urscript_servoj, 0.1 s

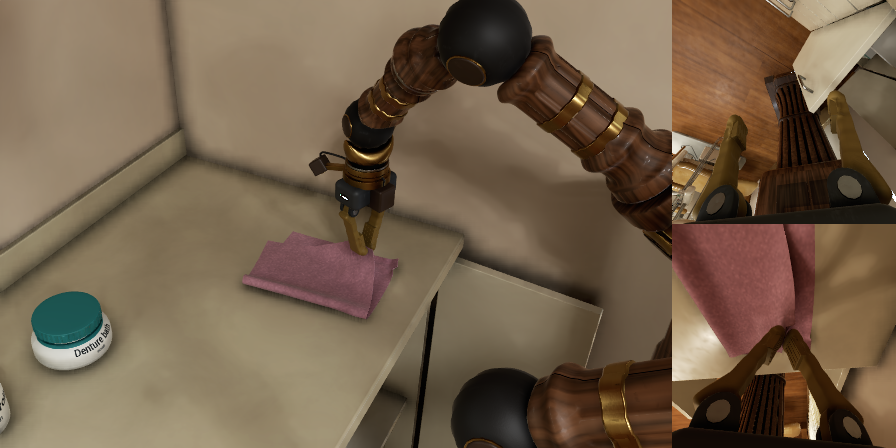R joints 133 18 -56 103 45 -44 -21, 304 -582 954, 0 0 -100, -92 -40 0, 2. L joints 142 -8 37 94 -22 -52 49, 430 -4 1034, 0 0 -100, 0 -100 0, 100. Torso joints 405. Camera 648 262 1631, -27 -77 -58, -95 32 2
servoj([2.3227, 0.3091, -0.9703, 1.7972, 0.7918, -0.7740, -0.3718]) # right
rq_move(251) # right
servoj([2.4827, -0.1392, 0.6534, 1.6456, -0.3847, -0.9080, 0.8509]) # left
rq_move(0) # left
set_torso([0.405])

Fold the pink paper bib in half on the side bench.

servoj([2.3196, 0.3221, -0.9927, 1.8728, 0.8640, -0.7315, -0.2772]) # right
rq_move(255) # right
